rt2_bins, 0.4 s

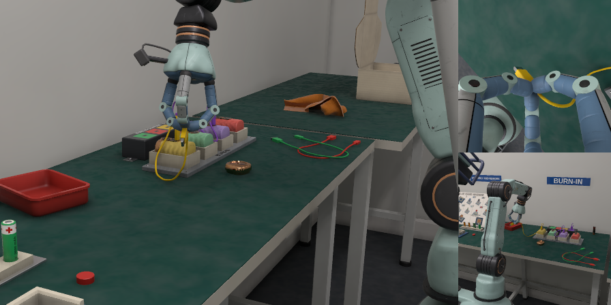R 438 104 128, -10 33 -94, 29 -89 -34, 1, tips 0 -11 130, 7 0 134, -8 0 134. Base. Camera -85 1070 381, 40 -88 -26, -91 -42 3

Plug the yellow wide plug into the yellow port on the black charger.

0 141 64 139 85 113 115 237 128 131 126 125 126 124 130 127 125 128 128 128
